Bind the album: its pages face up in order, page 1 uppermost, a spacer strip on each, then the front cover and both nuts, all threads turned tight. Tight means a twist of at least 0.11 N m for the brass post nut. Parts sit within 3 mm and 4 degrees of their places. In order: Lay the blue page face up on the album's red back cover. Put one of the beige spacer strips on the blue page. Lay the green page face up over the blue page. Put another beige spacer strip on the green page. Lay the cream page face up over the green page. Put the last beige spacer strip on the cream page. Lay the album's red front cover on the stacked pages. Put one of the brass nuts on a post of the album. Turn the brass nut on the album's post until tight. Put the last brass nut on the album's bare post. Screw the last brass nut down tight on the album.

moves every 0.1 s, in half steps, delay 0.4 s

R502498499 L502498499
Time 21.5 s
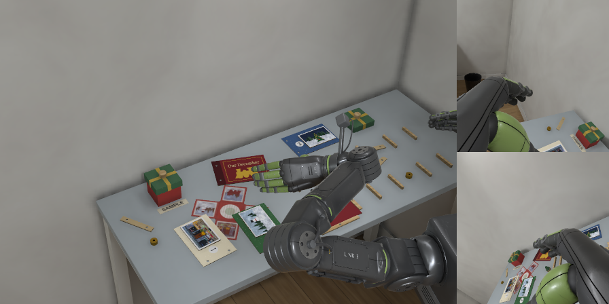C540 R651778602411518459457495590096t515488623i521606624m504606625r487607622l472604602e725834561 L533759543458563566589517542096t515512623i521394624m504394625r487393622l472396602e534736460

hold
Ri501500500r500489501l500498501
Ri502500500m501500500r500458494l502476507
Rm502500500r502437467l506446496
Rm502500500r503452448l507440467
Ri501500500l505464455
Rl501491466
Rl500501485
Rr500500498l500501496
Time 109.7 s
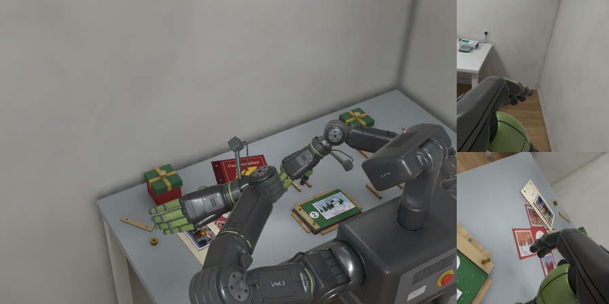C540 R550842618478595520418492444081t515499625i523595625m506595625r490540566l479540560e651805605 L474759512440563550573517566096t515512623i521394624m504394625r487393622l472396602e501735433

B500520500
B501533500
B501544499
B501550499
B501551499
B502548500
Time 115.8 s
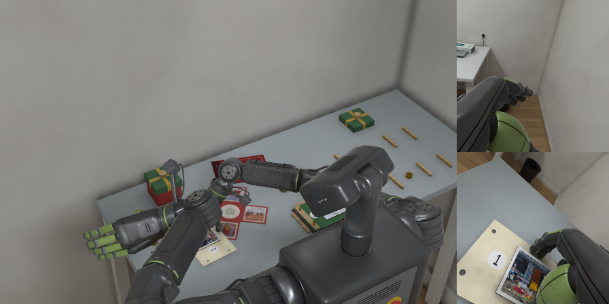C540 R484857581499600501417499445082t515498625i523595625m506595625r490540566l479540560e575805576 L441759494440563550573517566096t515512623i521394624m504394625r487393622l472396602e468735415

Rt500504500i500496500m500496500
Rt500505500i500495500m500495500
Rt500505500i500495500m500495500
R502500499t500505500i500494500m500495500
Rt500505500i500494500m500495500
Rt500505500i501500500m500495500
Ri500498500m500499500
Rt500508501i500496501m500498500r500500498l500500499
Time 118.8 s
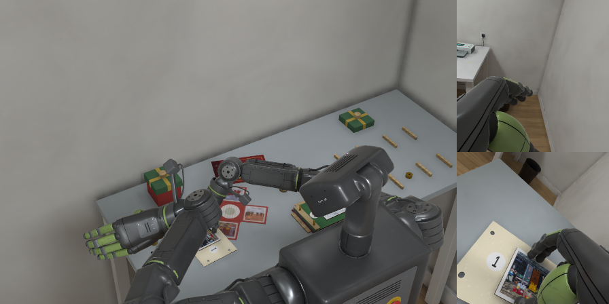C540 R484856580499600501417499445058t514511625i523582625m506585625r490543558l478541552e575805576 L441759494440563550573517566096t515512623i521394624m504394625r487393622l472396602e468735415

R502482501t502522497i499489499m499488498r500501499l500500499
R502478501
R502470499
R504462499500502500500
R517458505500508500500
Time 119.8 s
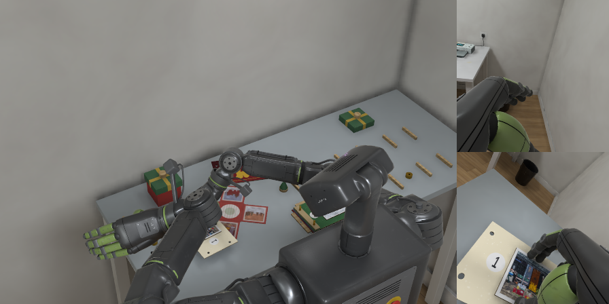C540 R485847581499600501415499447057t514511625i524582625m507585625r490543556l478542551e577802579 L441759494440563550573517566096t515512623i521394624m504394625r487393622l472396602e468735415

R573498521500534500500
R573498521501532498500
R574498524501532498500
R575498522498534499500
R575498522498534499500
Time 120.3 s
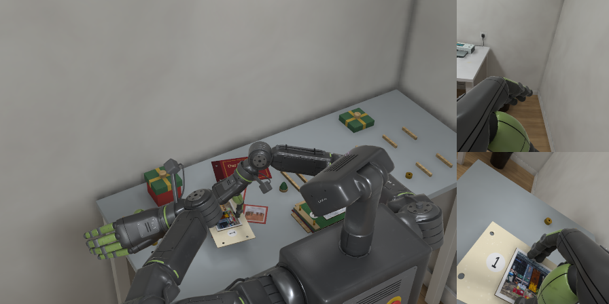C540 R502843587499600501404499472057t514511625i524582625m507585625r490543556l478542551e600802587 L441759494440563550573517566096t515512623i521394624m504394625r487393622l472396602e468735415

R574498524500534500500
R574498524500534500500
R575498522501532498500e567486490
R573498521501532498500
R572498523500534500500
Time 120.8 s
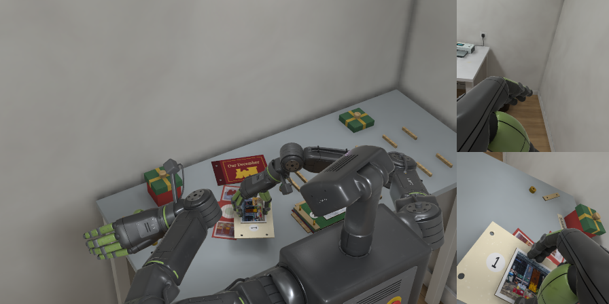C540 R524843593499600501400499506057t514511625i524582625m507585625r490543556l478542551e626802587 L441759494440563550573517566096t515512623i521394624m504394625r487393622l472396602e468736415

R572498523500534500500
R573498521501532498500
R575498522501532498500
R574498524500534500500
R572498523500534500500
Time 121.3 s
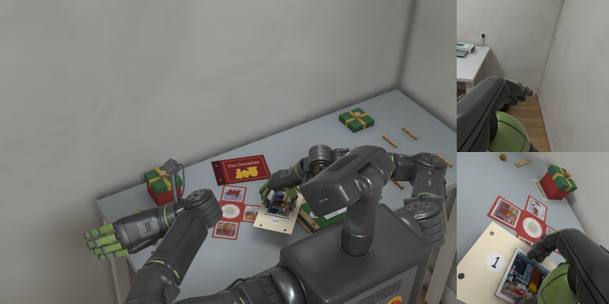C540 R542843599500600501406499534057t514511625i524582625m507585625r490543556l478542551e641800584 L441759494440563550573517566096t515512623i521394624m504394625r487393622l472396602e468735415

R572498523501534498500
R573500521501534498500
R571498523500532500500
R569498522500530500500
R565500521501530498500
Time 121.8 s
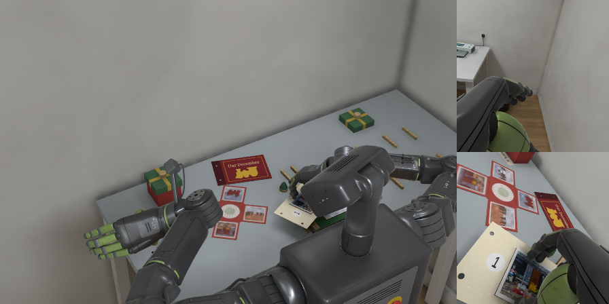C540 R564843606500600501424499564057t514511625i524582625m507585625r490543556l478542551e659795576 L441759494440563550573517566096t515512623i521394624m504394625r487393622l472396602e468735415

R548508514501522498500
R531516509500514500500
R515516504
hold
hold
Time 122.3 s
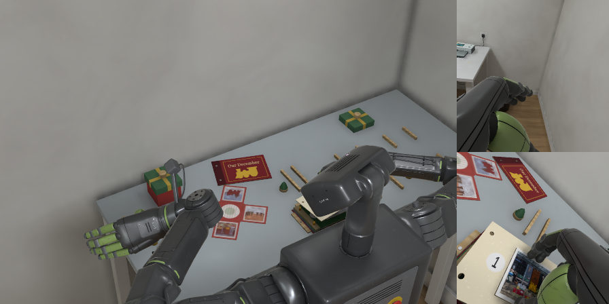C540 R582844612501600501446499584057t514511625i524582625m507585625r490543556l478542551e669790569 L442759494440563550573517566096t515512623i521394624m504394625r487393622l472396602e468735415

hold
hold
hold
R498500499500502500500
hold
hold
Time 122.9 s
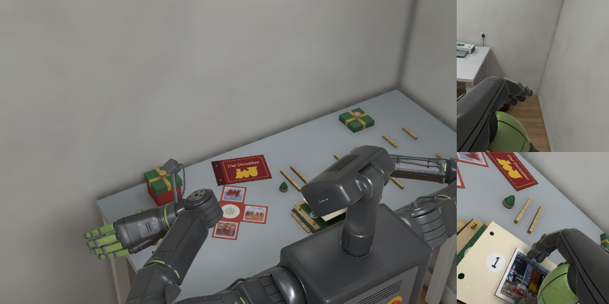C540 R585846613501600501449499586057t514511625i524582625m507585625r490543556l478542551e670790568 L442759494440563550573517566096t515512623i521394624m504394625r487393622l472396602e468735415

R498498499
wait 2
R491500495
R478500489
R473500486
R473500486e483508514
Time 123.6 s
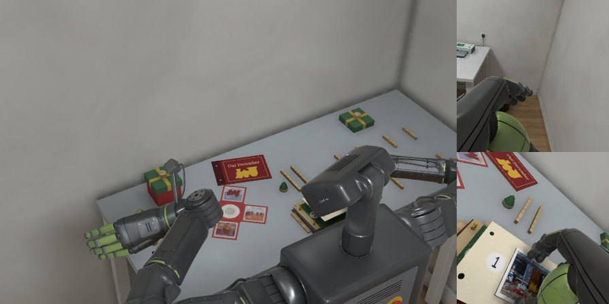C540 R585846613501600501450500586057t514511625i524582625m507585625r490543556l478542551e670791568 L442759494440563550573517566096t515512623i521394624m504394625r487393622l472396602e468735415

R480500490e488502511
R489500495
R494502498499500502500
R498502499
R502502501
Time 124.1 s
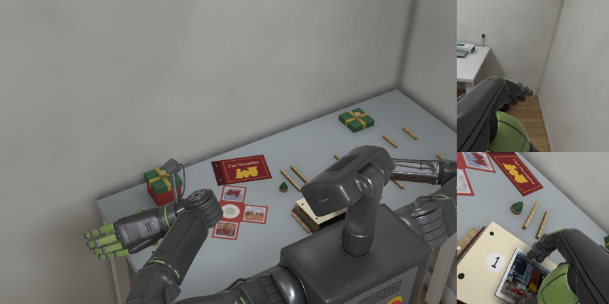C540 R579847610501600501450500586057t514511625i524582625m507585625r490543556l478542551e667793571 L441759494440563550573517566096t515512623i521394624m504394625r487393622l472396602e468735415

R502504501
hold
hold
hold
R501498498500502500500
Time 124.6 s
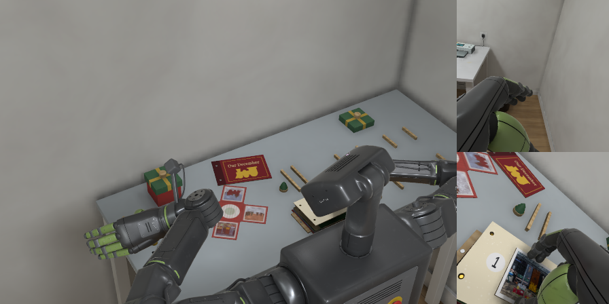C540 R578848610500600501450499586057t514511625i524582625m507585625r490543556l478542551e666793572 L442759494440563550573517566096t515512623i521394624m504394625r487393622l472396602e468735415

R501500498
R501502498
R500504500
R500504500
R500506500
R500506500
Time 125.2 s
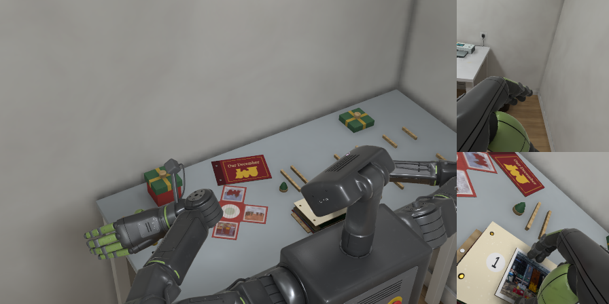C540 R578849609500600501450499587057t514511625i524582625m507585625r490543556l478542551e666794572 L442759494440563550573517566096t515512623i521394624m504394625r487393622l472396602e468735415

R500504500
hold
hold
hold
hold
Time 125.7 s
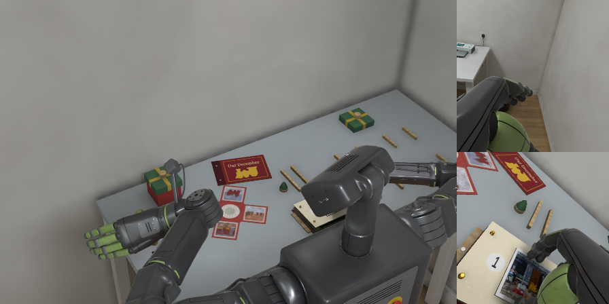C540 R578850609500600501450499587057t514511625i524582625m506585625r490543556l478542551e665794572 L442759494440563550573517566096t515512623i521394624m504394625r487393622l472396602e468735415

hold
R500500500502500501500
R502502501
R502504501
R500504500
R501504498
R501504498
R500504500
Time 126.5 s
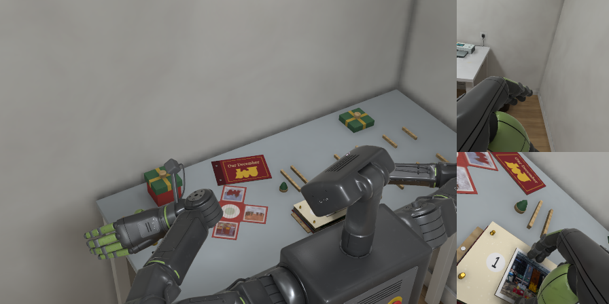C540 R578851609499600501450498587057t514511625i524582625m506585625r490543556l478542551e666795571 L441759494440563550573517566096t515512623i521394624m504394625r487393622l472396602e468735415

R500504500
R500502500
R500498500
hold
hold
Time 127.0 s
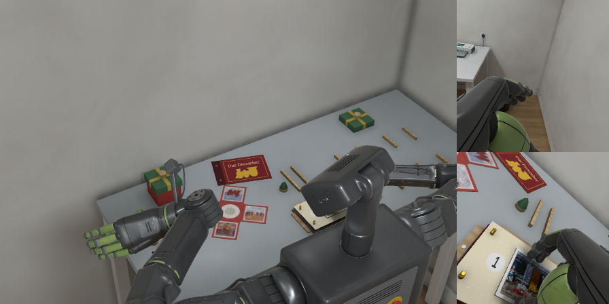C540 R578852609499600502450498587057t514511625i524582625m506585625r490543556l478542551e666795571 L442759494440563550573517566096t515512623i521394624m504394625r487393622l472396602e468735415

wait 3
Ri499490499
Rt502516499i499494500m500492499r500499501l500499501
Rt501502500i500503500m500501499r500496504l501499503
Rt501491500i500510500m500507500r500498508l500499505
Rt501488500i500511500m500508500r500499507l500499504
Rt501487499m500507500r500500504
R501500498t500494500m500503500r500500502l500500502
Rt500499500r500500502
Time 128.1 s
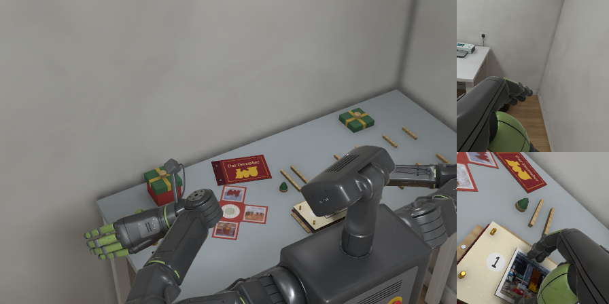C540 R578852610499600501450498587058t514512625i523583626m506586625r490541559l478541553e665795571 L442759494440563550573517566096t515512623i521394624m504394625r487393622l472396602e468735415

Rl500500502
R500496500
R500492500t500501500
R500478500l501500501
R500466500
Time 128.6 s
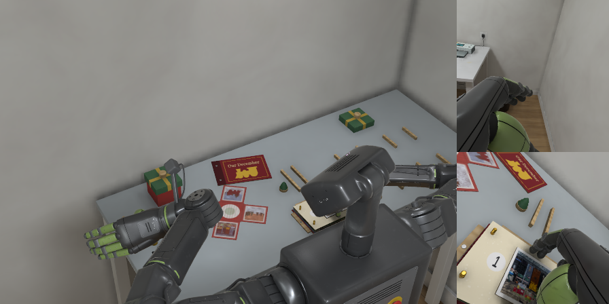C540 R578853609499600501450498587079t515499625i524593626m507594625r490540566l478540558e666795571 L442759494440563550573517566096t515512623i521394624m504394625r487393622l472396602e468735415

R499454502
R499446502l500499501
R500454500
R500468500
R500484500
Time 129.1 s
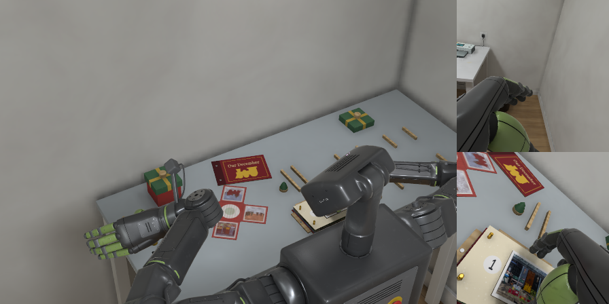C540 R578846610499600502451498587079t515500625i524593626m507594625r490540566l479540559e666793571 L442759494440563550573517566096t515512623i521394624m504394625r487393622l472396602e468735415

hold
hold
hold
Li499500500m500505500r500501500
Li497500500m500529496r500518501l500505503
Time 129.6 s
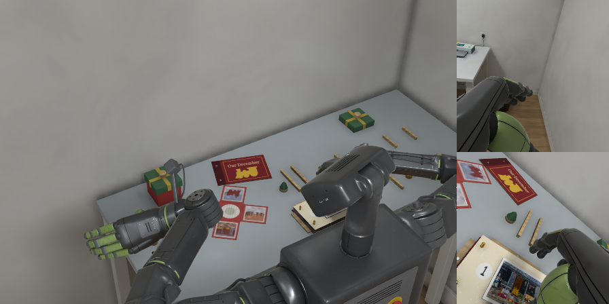C540 R578839610500600502450498587079t515500625i524593626m507594625r490540566l478539560e666791572 L441759494440563550573517566096t515512623i521394624m504394625r487393622l472396602e468735415

Li496500500m501553477r501547490l503533506
Li496500500m502551460r502561461l507560489
Li497500500m502529457r502542450l507555459
Lm501509473r501515460l502527455
Lm500501490r501502482l501504474
Lm500500497l500499491
Lr500500498l500499496
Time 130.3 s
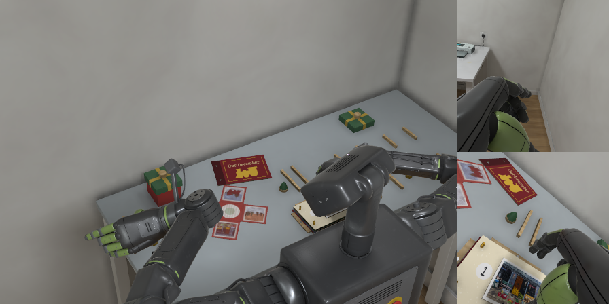C540 R578839610500600502450498587079t515500625i524593626m507594625r490540566l478539560e666791572 L442759494440563550573517566073t515512623i516395624m505452593r489454595l477448600e468735415

L500502500501500498500l500499497
L501508504504502495500r500500499
L501518511508504488500e497508497
L503530518510506480500e495510496
L508538523514508473500e491516495
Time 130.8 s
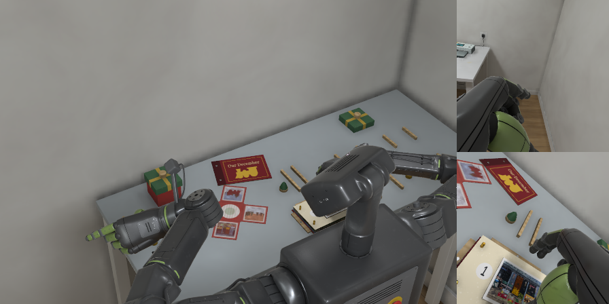C540 R578839610499600502450498587079t515500625i524593626m507594625r490540566l478539560e666791572 L442759494440563550573517566071t515512623i515396624m506456575r490460567l478461560e468736415

L514546531521510464500e487522494
L520552537525510457500e485526494
L530554542529510450500e485532494
L538554549533510443500e483536493
L548550556539508436500e481540494
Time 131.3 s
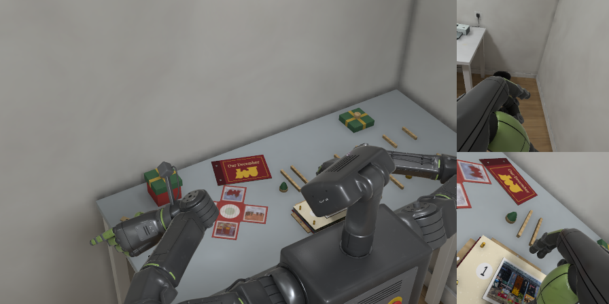C540 R578839610499600502450498587079t515500625i524593626m507594625r490540566l478539560e666791572 L443767499455567559577497563071t515512623i515396624m506456575r490460566l478461560e466739414

L559540561543506429500e478546498
L568526566546502422500e477546500
L570508566548498414500e477552502
L568488568548494406500e476556505
L562470568547490401500e474556509
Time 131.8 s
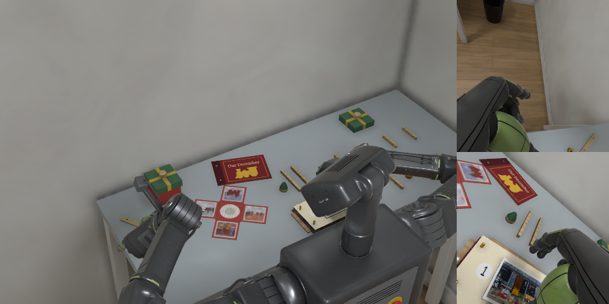C540 R578839610499600502450498587079t515500625i524593626m507594625r490540566l478539560e666791572 L455781513494557582565440547071t515512623i515396624m506456575r490460566l478461560e461749413

L549452566547486397500e475556514
L532438563544482392500e475560516
R501500498 L508432559541480387500
L484432554535476385500
L460440551530474384500
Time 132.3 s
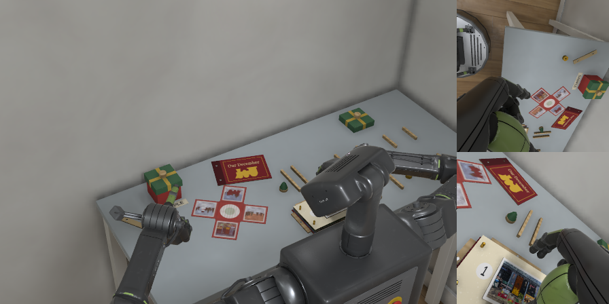C540 R578839610500600502450498587079t515500625i524593626m507594625r490540566l478539560e666791572 L474777532517508598489401510071t515512623i515396624m506456575r490460566l478461560e454762415

L442456548523472384500
L428476546518472387500
L418498545513472389500
L417524543506470392500
L422546540500470398500
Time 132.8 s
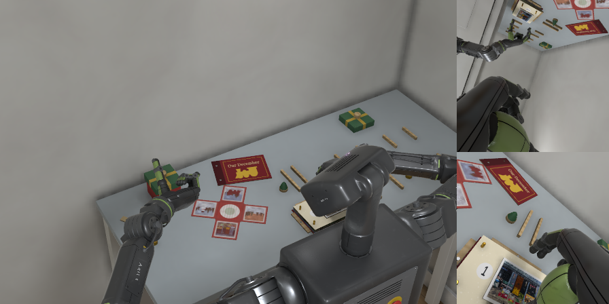C540 R578839609500600501450498587079t515500625i524593626m507594625r490540566l478539560e666791572 L469759547480474595411465471071t515512623i515396624m506456575r490460566l478461560e449777422

L429566536496470405500
L443582531493472410500
L455592526488472419500
L469596520486474427500
L481592515485474435500e496522536
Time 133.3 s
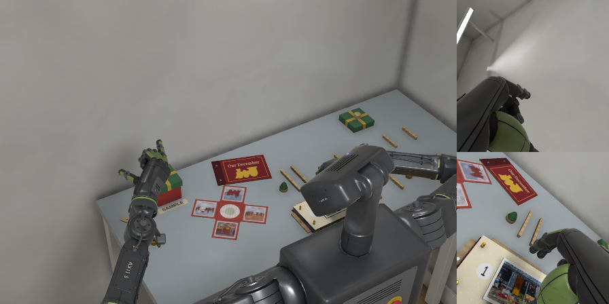C540 R578839610500600501450498587079t515500625i524593626m507594625r490540566l478539560e666791572 L445767558443511582434554447071t515512623i515396624m506456575r490460566l478461560e445788433

L493588510483476445500e496516534
L500578506482480453500e497512530
L506570502484484462500e499512525
L506556500486486471500e498510520
L509544498488488476500e499506518
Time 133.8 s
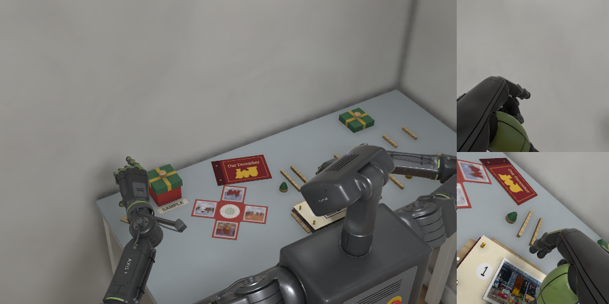C540 R578839610500600501450499587079t515500625i524593626m507594625r490540566l478539560e666791572 L436794563449559563497572430071t515512623i515396624m506456575r490460566l478461560e444795443

L507530498492492483500
L505516497495496490500
hold
L501498498
hold
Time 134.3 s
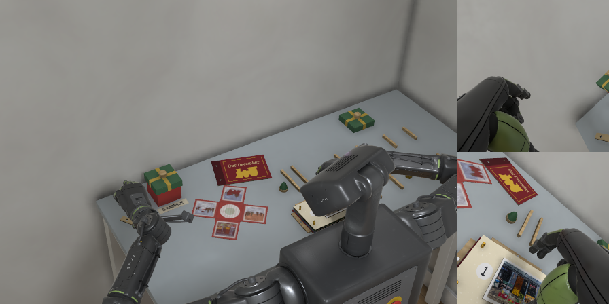C540 R578839610500600501450498587079t515500625i524593626m507594625r490540566l478539560e666791572 L438812564464580547528558423071t515512623i515396624m506456575r490460566l478461560e444797448

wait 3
L501496496
hold
hold
L502496499
hold
Lt500497501i500503501
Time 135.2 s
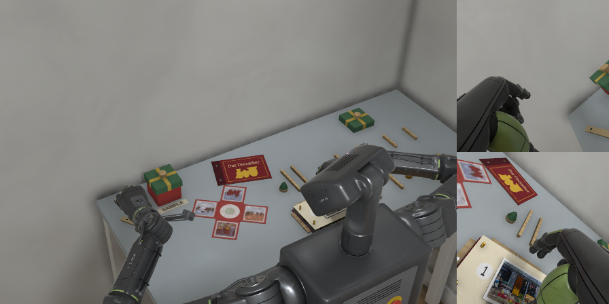C540 R578839610500600501450499587079t515500625i524593626m507594625r490540566l478539560e666791572 L438813563465582545530556423071t515512623i515396624m506456575r490460566l478461560e444797448

R496490505504500501500 L499500498498502501500t500488501i500512501
R491480516512498503500 L497502497494506500500i500512501
R483466529521496508500 L492504498486514498500t500489500i500511496
R476456539526494512500 L488506497480520498500t500491495i500510488
R474450547530494511500 L488506497478524498500t500489489i501512483
R473448549534494512500 L488510497477526500500t501488484i501510487
R473448549534494512500 L486510498479528502500t501490487i501510494
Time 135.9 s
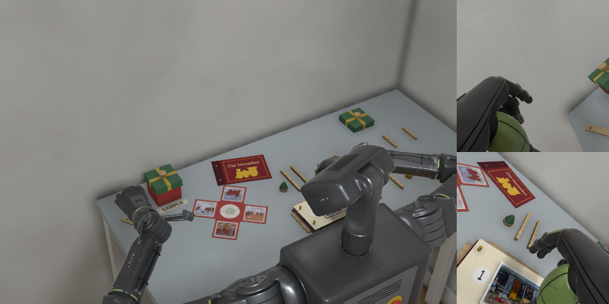C540 R577836612498600507450493586079t515500625i524593626m507594625r490540566l478539560e666791572 L438814563467584543528553420053t515501624i515409626m506456575r490460566l478461560e443796448

R474448547534494512500 L487510496478530504500t501489493i500503499
R475450545532494511500 L488510497481530507500t500496499
R476456541530496511500 L489512495486530513500t500496498i501507498m500500498r500500499l501500499
R483466530522498509500 L489514495491532516500t500498499i500503500m500501500r500499500l501500500
R491478518513498506500 L489512495496532520500r500500501
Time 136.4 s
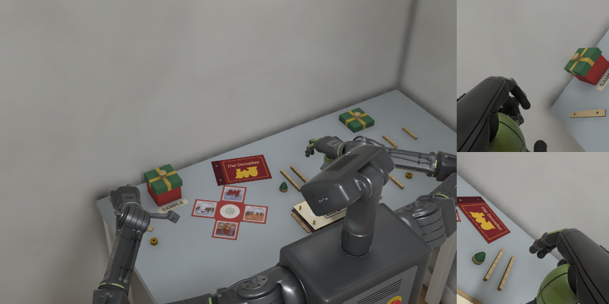C540 R569823627486593535447463577079t515500625i524593626m507594625r490540566l478539560e663792574 L434818562476592531507534406026t517483608i517427608m506456575r490460566l478461560e442790449

R497488510508498502500 L490512493500530521500t500501500i500501500m500500501r500500501
L490514491502528521500t500496499i501506498m500500498r500500498l500500498
L490514493504526522500t500499500i500499500m500499500r500500499l500501500
L492510493505522520500l500500501
L493506494502516513500i499497501m500500501r500500501l500500501
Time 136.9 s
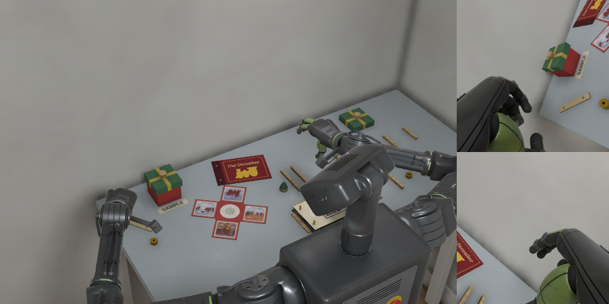C540 R564813636478582552448445565079t515500625i524593626m507594625r490540566l478539560e661794575 L431821561472591530475523406018t517477606i517430608m506457574r490460566l479461560e442790450

L497504497500508506500
L501500498501504504500
hold
L502496499500500500500
hold
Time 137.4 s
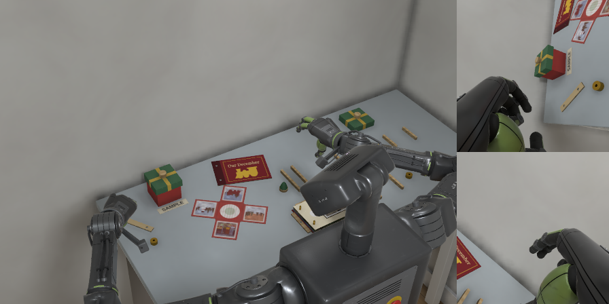C540 R563813636478582553448444565079t515500625i524593626m507594625r490540566l478539560e661794575 L428824560465586539453520414018t517476606i517430608m506456574r490460566l479461560e442791448

hold
hold
hold
hold
hold
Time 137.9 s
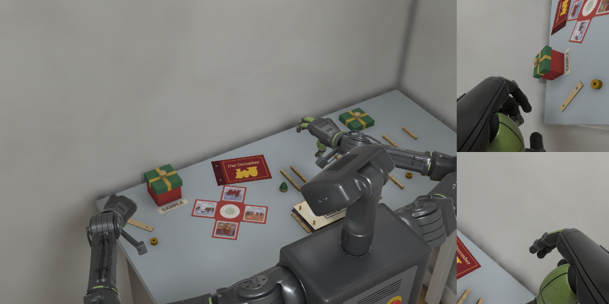C540 R563813636478582553448444565079t515500625i524593626m507594625r490540566l478539560e661794575 L428825560465585539452520414018t517476606i517430608m506457574r490460566l479461560e442791448

B502498500
B508492500
B517482500
R505502506 B526472500
B534464499
B539458499
B541456499
B539458500
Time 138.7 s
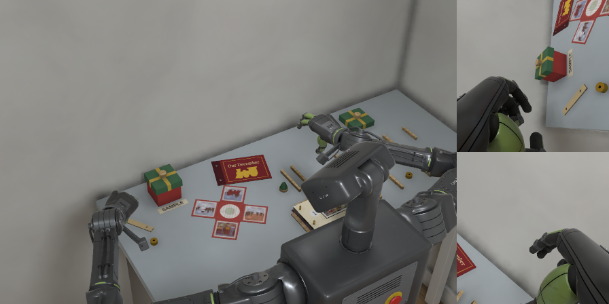C540 R566812644478582554448444564079t515500625i524593626m507594625r490540566l478539560e664794584 L431824568465585539453520414018t517476606i517430608m506457574r490460566l479461560e445791457

B535462500
B529469500
B521478499
B511488500
hold
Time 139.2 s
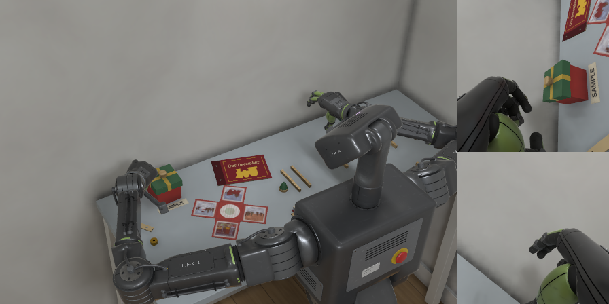C540 R576814675478582553448445565079t515500625i524593626m507594625r490540566l478539560e673794613 L440825600465585539452519414018t517476606i517430608m506457574r490460566l479461560e454791486

hold
hold
hold
hold
hold
